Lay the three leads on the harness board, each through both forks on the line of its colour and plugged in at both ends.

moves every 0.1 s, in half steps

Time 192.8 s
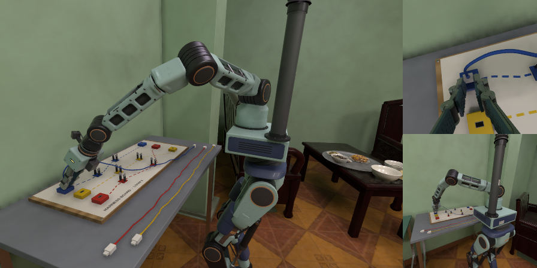C516 R386603418442580518531501595017e498496404

R502508500
R500502500
R500496500
hold
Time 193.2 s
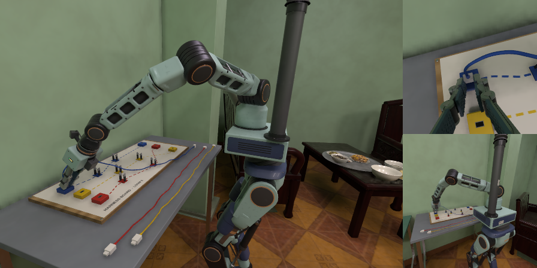C516 R386603418444581518531500595017e498495405

hold
R500496500500500500511
hold
hold
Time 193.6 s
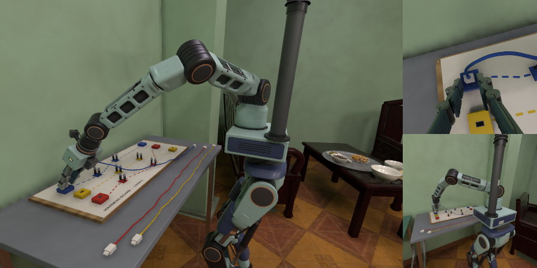C516 R386602418444581518531500595028e497495406

R502500500
hold
R500500500
hold
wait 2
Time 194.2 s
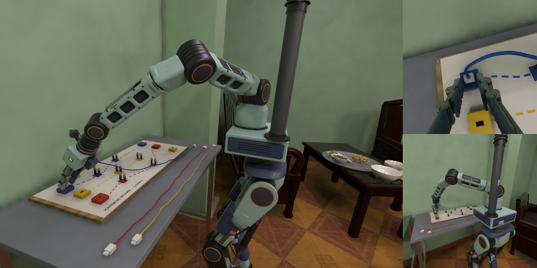C516 R386602418444581518531500595028e498495405

R514482497
R527462492
R539438490502498498500
R547426498504494491500
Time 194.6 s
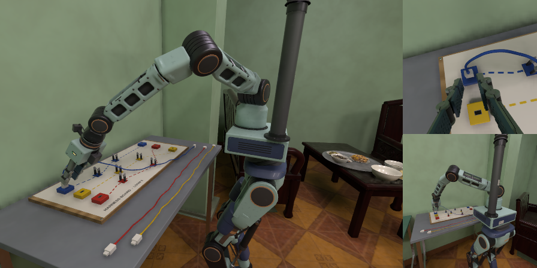C516 R391595416445581518531500595028e503487404

R551416520510488479500e531420520
R552416542516482468500e518420537
R561438565519476463500e507426550
R569462585518476461500e499436553
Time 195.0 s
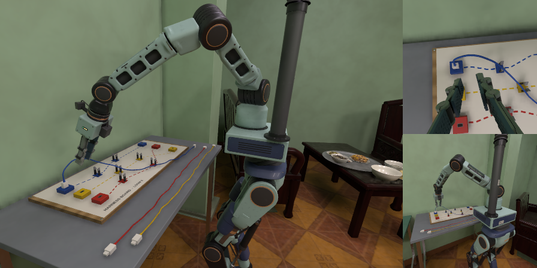C516 R403578424459589520516486598028e507470411

R576486596518478461500
R578500598517478464500
R578506596515478466500
R578504598518478468500
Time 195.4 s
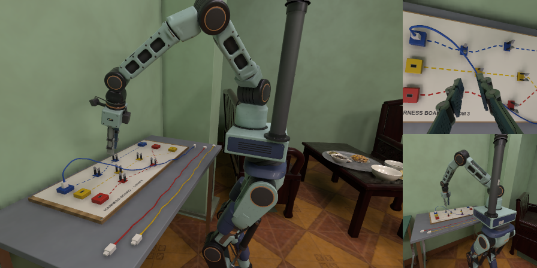C516 R419576445479594525494473596028e507460422

R579504600518480468500
R578506598517480466500e495488524
R578506598517480466500e494494518
R578504596516480468500e491496516
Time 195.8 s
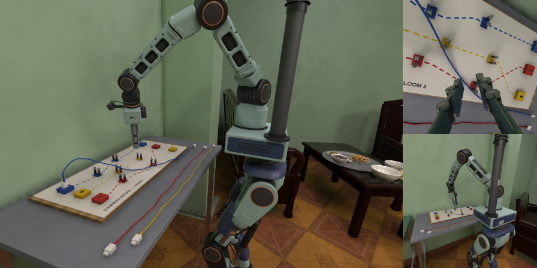C516 R436577466496594535471465589028e506456428

R578504598516480468500
R576504598518480468500
R578504598517478466500
R578504596515478466500
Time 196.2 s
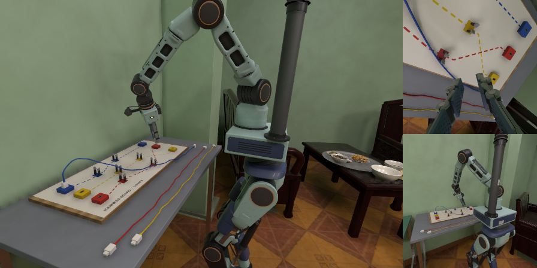C516 R453578488512588546449465579028e504455432

R577502594516480468500
R578502596518480468500e483520496
R576504596518478468500e478526490
R573504595516478468500e474530491
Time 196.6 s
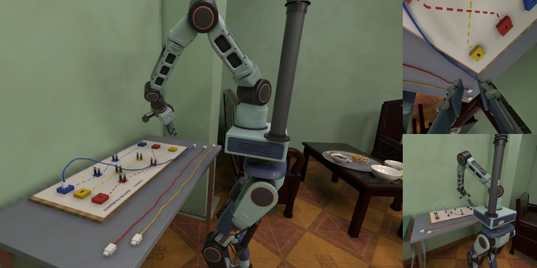C516 R468578506522579557432470567028e500458432

R576508596518478468500e467540491
R574514597518478468500e458556486
R567530592517478466500
R558546588519476465500
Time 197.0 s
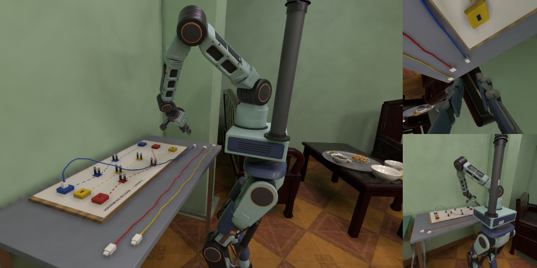C516 R485582530530563572414484549028e491470430

R541560569518478470500
R522564546513482475500
R511558530508486482500
R507542521506490489500
